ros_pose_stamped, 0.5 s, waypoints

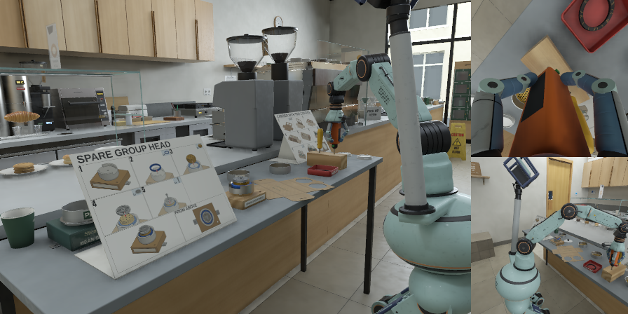R 499 -321 145, 0 1 -100, 88 48 0, 41, tips 0 -28 145, 23 13 144, -27 16 145. Base. Camera -464 1161 400, 75 -64 -19, -65 -76 -3
pose: {position: {x: 0.4992, y: -0.3210, z: 0.1451}, orientation: {x: -0.511, y: -0.859, z: -0.003, w: 0.002}}
gripper: {position: 0.0415}
thumb: {thumb_x: 0.0000, thumb_y: -0.0278, thumb_z: 0.1445}
index: {index_x: 0.0234, index_y: 0.0126, index_z: 0.1440}
middle: {middle_x: -0.0275, middle_y: 0.0159, middle_z: 0.1455}
base: {forward: 0.0000, left: 0.0000, turn_left: 0.000}

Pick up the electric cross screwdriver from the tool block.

pose: {position: {x: 0.4981, y: -0.3069, z: 0.2151}, orientation: {x: -0.511, y: -0.859, z: -0.003, w: 0.002}}
gripper: {position: 0.0274}
thumb: {thumb_x: 0.0000, thumb_y: -0.0077, thumb_z: 0.1352}
index: {index_x: -0.0007, index_y: 0.0006, index_z: 0.1310}
middle: {middle_x: 0.0025, middle_y: -0.0017, middle_z: 0.1288}
base: {forward: 0.0001, left: -0.0006, turn_left: 0.000}
